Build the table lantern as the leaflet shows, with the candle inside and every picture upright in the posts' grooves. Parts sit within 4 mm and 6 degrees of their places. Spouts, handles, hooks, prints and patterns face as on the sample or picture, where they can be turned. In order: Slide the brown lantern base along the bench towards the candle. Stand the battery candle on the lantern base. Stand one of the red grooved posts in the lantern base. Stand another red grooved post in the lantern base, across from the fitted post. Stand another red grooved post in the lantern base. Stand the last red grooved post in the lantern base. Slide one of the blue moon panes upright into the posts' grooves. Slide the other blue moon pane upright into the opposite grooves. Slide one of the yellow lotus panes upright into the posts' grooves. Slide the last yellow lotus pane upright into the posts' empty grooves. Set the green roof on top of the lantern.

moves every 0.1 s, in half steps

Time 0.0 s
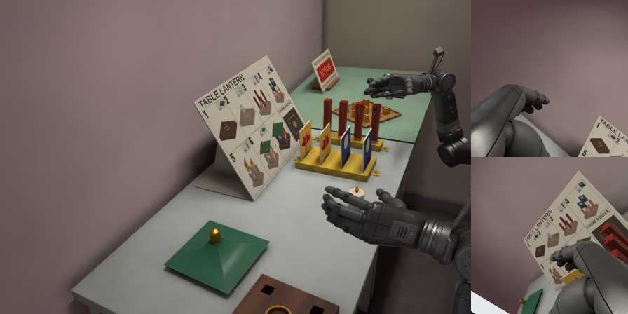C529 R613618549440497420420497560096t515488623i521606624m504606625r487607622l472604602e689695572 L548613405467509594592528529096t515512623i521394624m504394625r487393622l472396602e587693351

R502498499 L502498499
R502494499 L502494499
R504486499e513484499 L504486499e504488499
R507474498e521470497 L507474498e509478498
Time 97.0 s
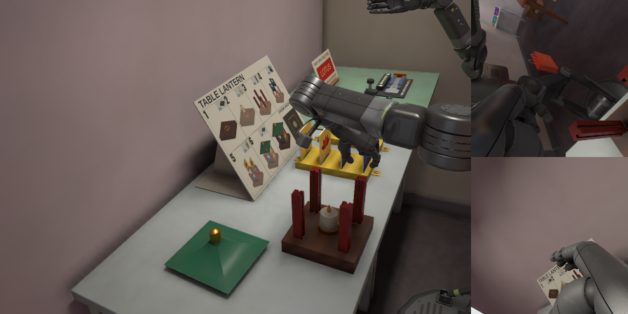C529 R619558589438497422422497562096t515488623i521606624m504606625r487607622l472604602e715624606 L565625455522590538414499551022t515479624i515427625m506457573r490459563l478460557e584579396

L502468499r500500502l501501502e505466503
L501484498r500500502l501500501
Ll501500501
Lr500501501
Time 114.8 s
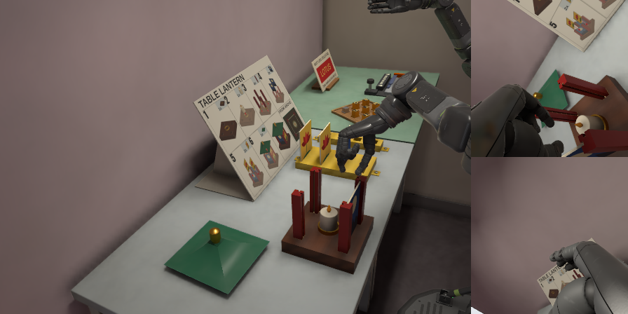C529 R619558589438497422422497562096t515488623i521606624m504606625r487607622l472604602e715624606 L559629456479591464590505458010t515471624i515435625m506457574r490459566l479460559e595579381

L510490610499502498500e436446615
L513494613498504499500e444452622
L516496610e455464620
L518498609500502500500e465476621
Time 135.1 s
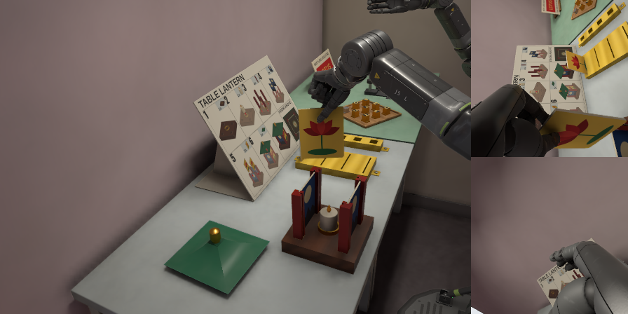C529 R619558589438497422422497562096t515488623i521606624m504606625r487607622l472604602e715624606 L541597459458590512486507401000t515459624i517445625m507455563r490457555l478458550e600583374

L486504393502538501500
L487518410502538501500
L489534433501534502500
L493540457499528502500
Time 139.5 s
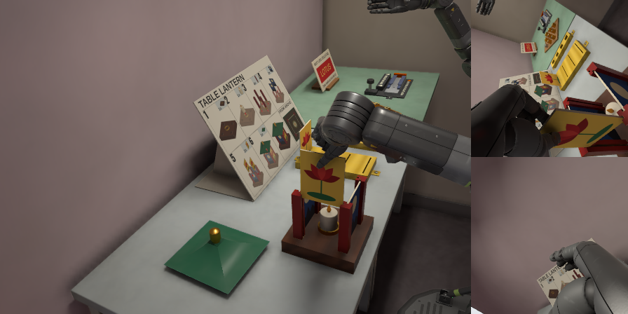C529 R619558589438497422422497562096t515488623i521606624m504606625r487607622l472604602e715624606 L538614437462587530453509413000t516459624i517445625m507455563r490457555l478458550e607589368

L501534502
L502542501
L502552501500498500500
L502558501
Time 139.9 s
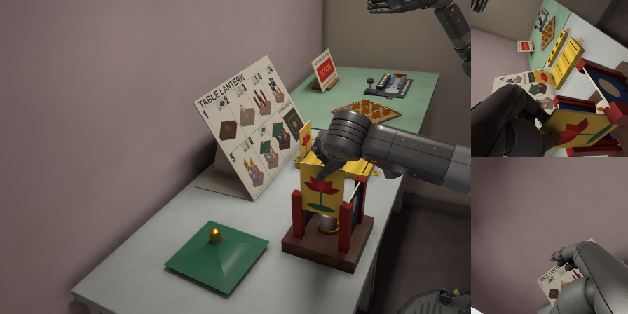C529 R619558589438497422422497562096t515488623i521606624m504606625r487607622l472604602e715624606 L538623437462587530453509412000t516459624i517445625m507455563r490457555l478458550e608591367

L501560502
L502562501
L502562501500498500500
L502558501
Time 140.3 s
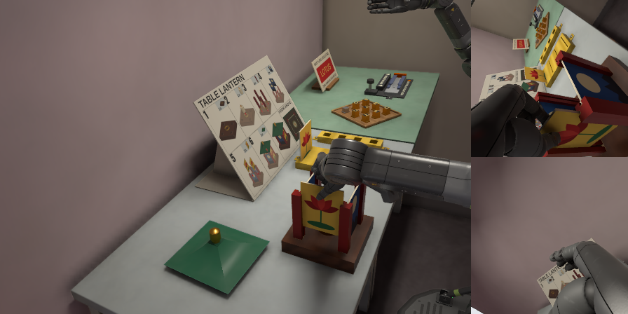C529 R619558589438497422422497562096t515488623i521606624m504606625r487607622l472604602e715624606 L538636437461587530454510412000t516459624i517445625m507455563r490457555l478458550e609592366

L502546501
L502534501
L502518501
L502506501
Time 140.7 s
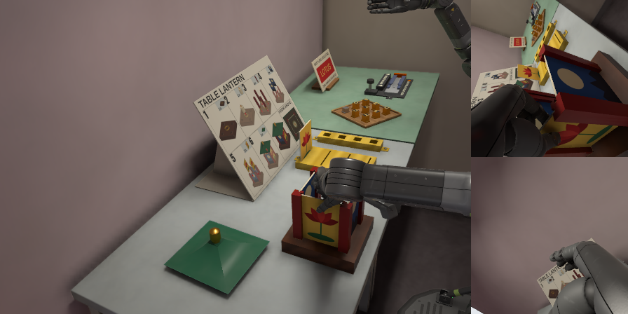C529 R619558589438498422422497562096t515488623i521606624m504606625r487607622l472604602e715624606 L538644437461587530454510412000t516459624i517445625m507455563r490457555l478458550e609593366

hold
hold
Lt501495498i500506498
Lt501500500i500501500
L500498500t500501500i500499500
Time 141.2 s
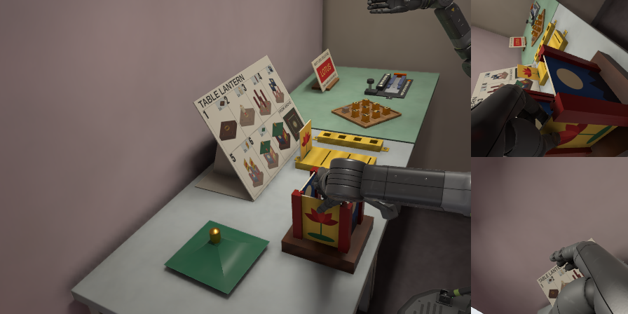C529 R619558589438497422422497562096t515488623i521606624m504606625r487607622l472604602e715624606 L538644437461587530454510412000t515459625i516445626m507455563r490457555l478458550e609593366

Lt500501500i500498500
Lt500502500i500498500
Lt501503500i500497500
Lt500510500i499492500m500502503r500502504l500502503
Lm500501504l500501503
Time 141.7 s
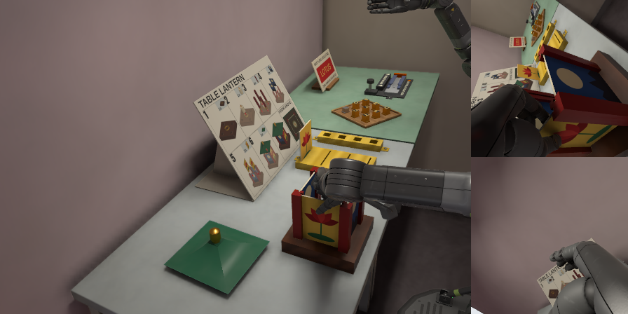C529 R619558589438497422422497562096t515488623i521606624m504606625r487607622l472604602e715624606 L538644437461587530454510412001t516464625i516440626m507455563r490457556l478458551e609593366

Li499495500m500501507r500502507l501502506
Lt500503500m500500504r500500504l501501503
Lr500500503
Lm499500502r500500502l500500502
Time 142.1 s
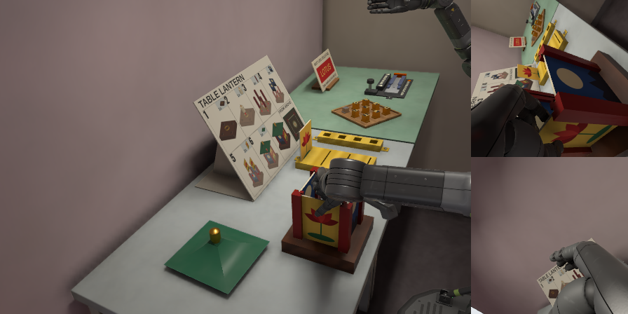C529 R619558589438497422422497562096t515488623i521606624m504606625r487607622l472604602e715624606 L538644437461587530454510412010t515471625i515435626m507456569r490459562l478460556e609593366

L501496502m499499503r500500502l500500503
L501490502m500500502r500500502l500500502
L500478500m500500502r500500502l500500502
L500462500m500500502
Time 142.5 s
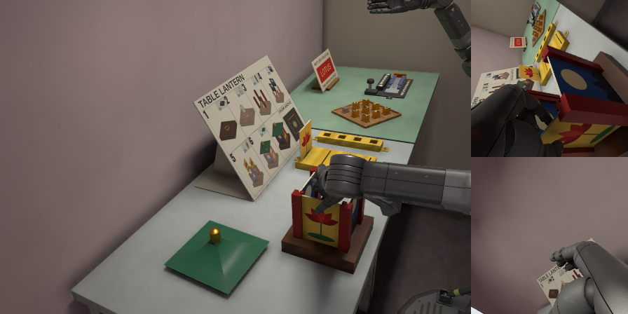C529 R619558589438497422422497562096t515488623i521606624m504606625r487607622l472604602e715624606 L538641437461587530454510412010t515471625i515435626m506456572r490459565l478460559e609592366

L501444504500494500500r500501501l501500501
L501428511499486498500m500500502r500501501
L499420527499478498500
L494422554497470497500
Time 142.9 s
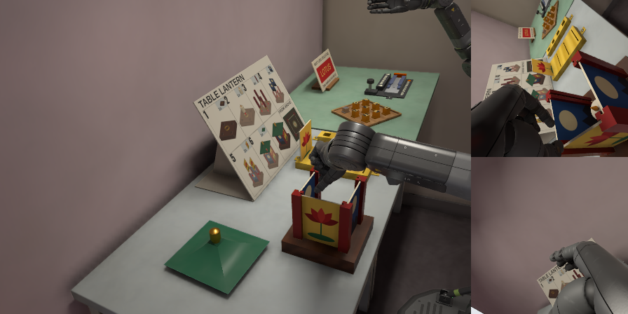C529 R619558589438498422422497562096t515488623i521606624m504606625r487607622l472604602e715624606 L538627441459588524465509407010t515471625i515435626m506456574r490460566l479460559e610591366

L489438580497466497500
L484454597498464499500
L484470605498466499500
L487480610499470498500e443482557
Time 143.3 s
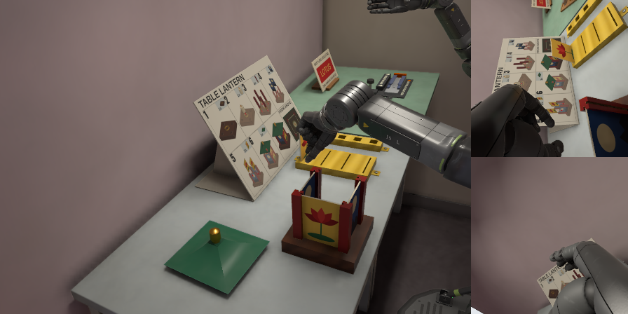C529 R619558589438497422422497562096t515488623i521606624m504606625r487607622l472604602e715624606 L534618460456589512489507401010t515471625i515435626m506456574r490460566l479460559e601589373

L489488611499470498500e441476565
L493492612498470499500
L497496611498470499500
L501500612498468499500
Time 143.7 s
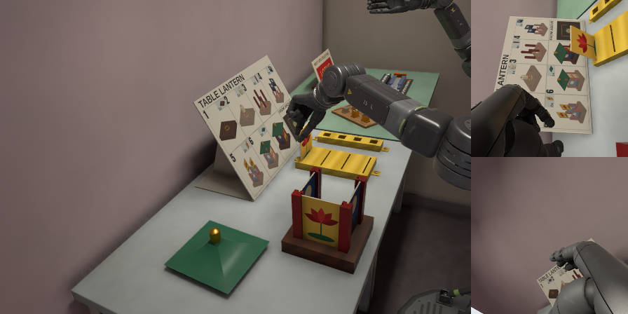C529 R619558589438497422422497562096t515488623i521606624m504606625r487607622l472604602e715624606 L532617484456590500510505401010t515471625i515435626m506456574r490460566l479460559e588585388

L505504611498466499500
L510506610498466499500
L514508609498466499500e463476612
L518512609498466499500
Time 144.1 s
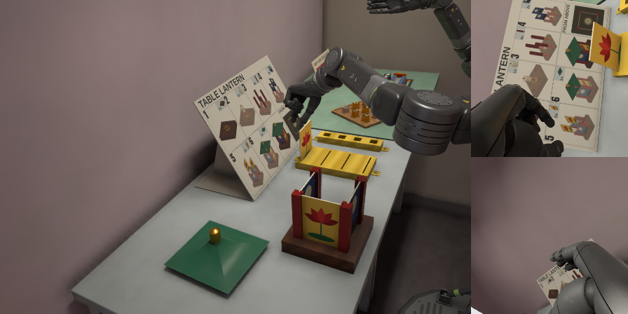C529 R619558590438497422422497562096t515488623i521606624m504606625r487607622l472604602e715624606 L533619507458590488534503406010t515471625i515435626m506456574r490460566l479460559e579580410

L523512608498466501500
L526514604498466501500
L530520603498466499500
L533522602500466500500e511496637
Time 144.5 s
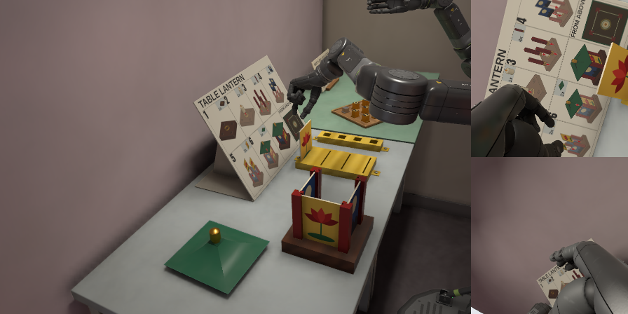C529 R619558590438497422422497562096t515488623i521606624m504606625r487607622l472604602e715624606 L539623529463590476556501417010t515471625i515435626m506456574r490460566l479460559e575578437

L534526598499464502500e523502639
L533532594498464501500e535510638
L530544587498464501500
L524550573498464501500
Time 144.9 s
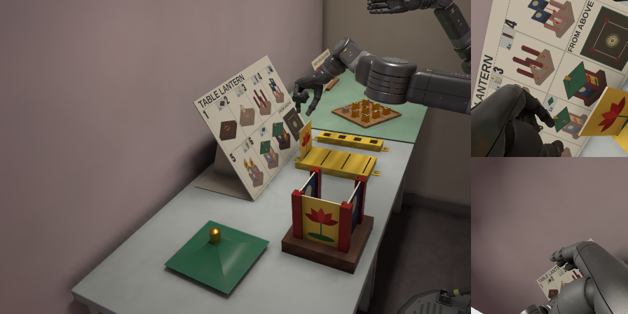C529 R619558590438497422422497562096t515488623i521606624m504606625r487607622l472604602e715624606 L545631548470589466576500435010t515471625i515435626m506456574r490460566l479460559e582580466

L518558555498466501500
Re498500499 L510564532498470501500e547562579
L505564514500480500500e531568546
L502558501500490500500e518556519
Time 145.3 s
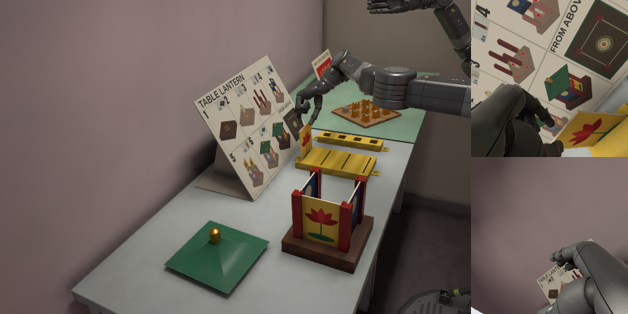C529 R619558590438497422422497562096t515488623i521606624m504606625r487607622l472604602e715624606 L547644555477589459587499450010t515471625i515435626m506456574r490460566l479460559e591592483

L499546496
L501536496
L502526499
L502512499
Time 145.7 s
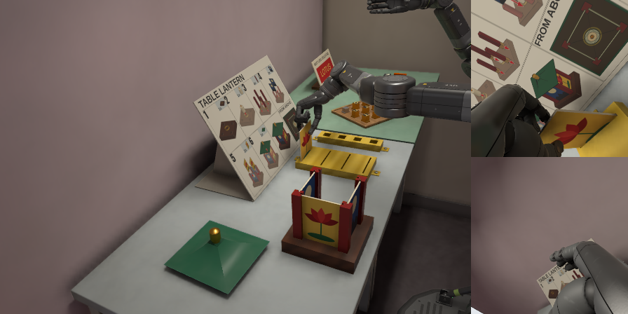C529 R619558590438497422422497562096t515488623i521606624m504606625r487607622l472604602e715624606 L547652555477588459587499451010t515471625i515435626m506456574r490460566l479460559e592598484

hold
hold
hold
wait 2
L502496494
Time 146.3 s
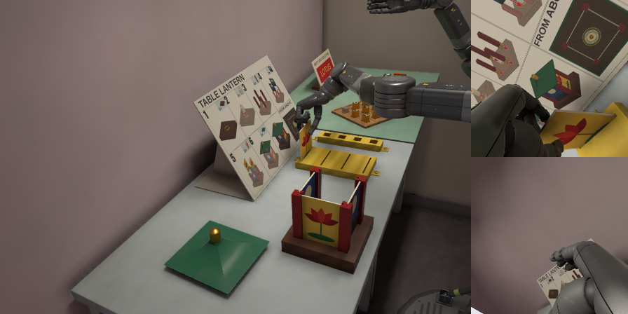C529 R619558590438497422422497562096t515488623i521606624m504606625r487607622l472604602e715624606 L547652555477588459587500450010t515471625i515435626m506456574r490460566l479460559e592598484

L500496492
L500496494
hold
hold
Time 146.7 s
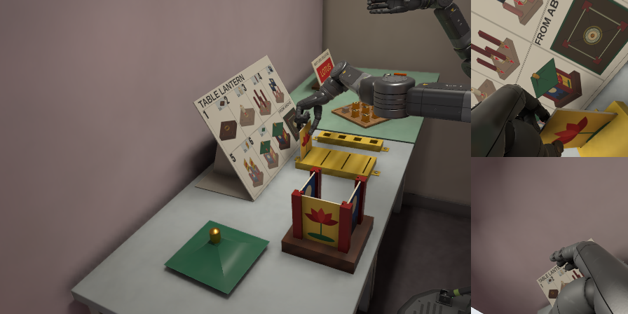C529 R619558590438497422422497562096t515488623i521606624m504606625r487607622l472604602e715624606 L547651554477588459587500450010t515471625i515435626m506456574r490460566l479460559e592598484

Lt500497500i500503500
Lt500494500i500506500
Li500506500
Lt500494500i501506500
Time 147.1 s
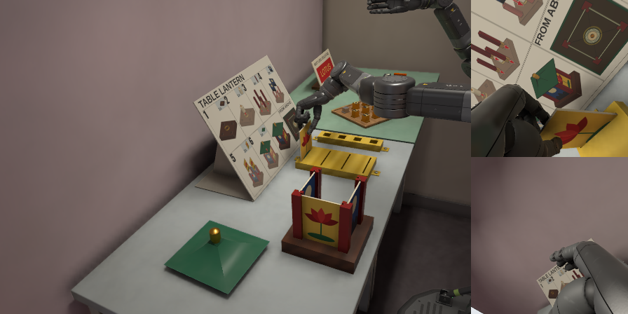C529 R619558590438497422422497562096t515488623i521606624m504606625r487607622l472604602e715624606 L547651555477588459587500450002t515466625i516441626m506456574r490460566l479460559e592598484

Lt500495500i501506500
Lt500495500i501506500
Lt500495499i501506499
Lt500498499i500504499
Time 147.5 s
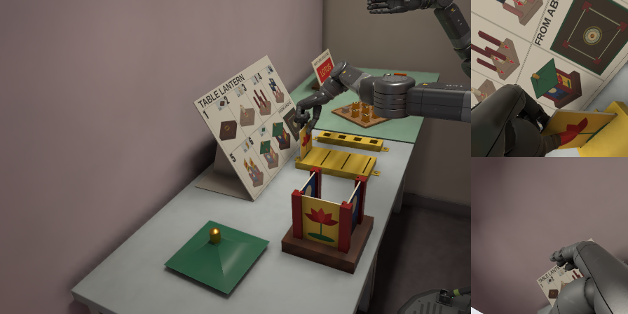C529 R619558590438497422422497562096t515488623i521606624m504606625r487607622l472604602e715624606 L547651555477588459587500450000t515461625i517446626m506456574r490460566l479460559e592598484

Lt501494498i501506498m500500499r500500499l500500499
Lt501490496i502510496m500500497r500500497l500500497
Lt501488496i502512496
Lm500500497r500500497
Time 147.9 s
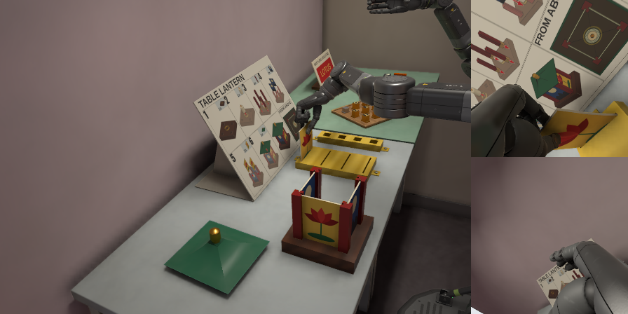C529 R619558590438497422422497562096t515488623i521606624m504606625r487607622l472604602e715624606 L547651555477588459587500450000t515460624i517447626m506456572r490460563l479460557e592598484

Lm500500497r500500497l501499498
Li502511495m500500497l501499498
Lm500500497r500500497l500499498
L501496496
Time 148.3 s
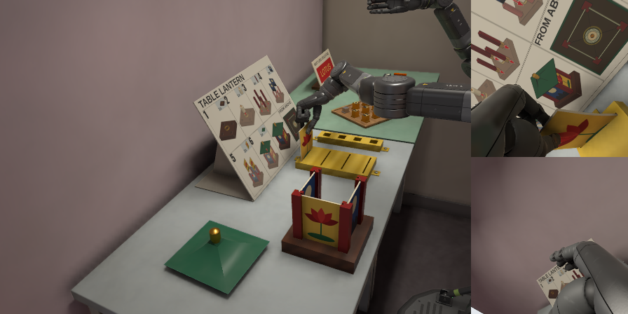C529 R619558590438497422422497562096t515488623i521606624m504606625r487607622l472604602e715624606 L547651555477588459587500450000t515460624i517447625m506456568r490460561l479459555e592598484

L501480496m500500497r500499497l500500498
L501458496
L502434494502506501500m500500497r500499498l500499498
L503420488502516501500
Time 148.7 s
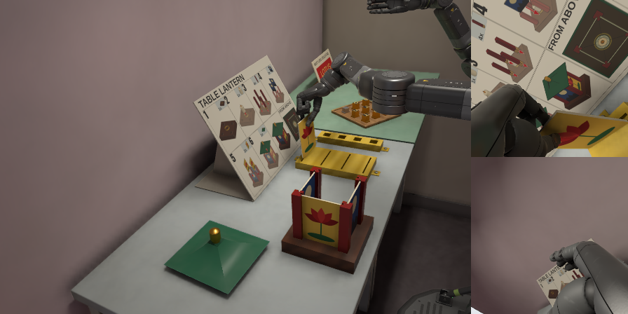C529 R619558590438497422422497562096t515488623i521606624m504606625r487607622l472604602e715624606 L547642554475588460585500448000t515460624i517447625m506456565r490459558l478459552e590594482

Re502500501 L502412471502526499500i501511496m500499498r499499498l500499498e461450444
L502412453502534499500e452450417
L502418432502538499500e449460397
L502428418502540499500t502489496m500500499r500498499e454466380
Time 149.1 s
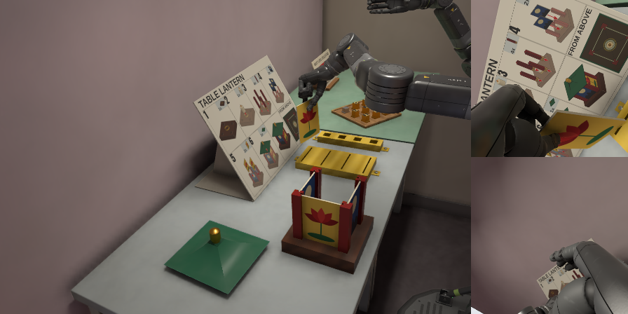C529 R619558590438497422422497562096t515488623i521606624m504606625r487607622l472604602e715624606 L547625544467589469570501428000t515460624i516447625m506455563r490458556l478458551e581585465

L501438405502538499500
L503442397502538499500
L504448393502540499500
L504452393502540499500
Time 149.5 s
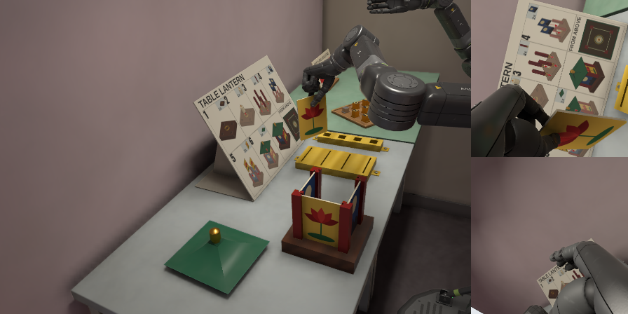C529 R619558590438497422422497562096t515488623i521606624m504606625r487607622l472604602e715624606 L548613524460590482547503412000t515460624i516447625m506455563r490457556l478458551e575581437

L504452391502540499500
L506456392502538499500
L507458388504540499500
L507460388504540499500e539508372
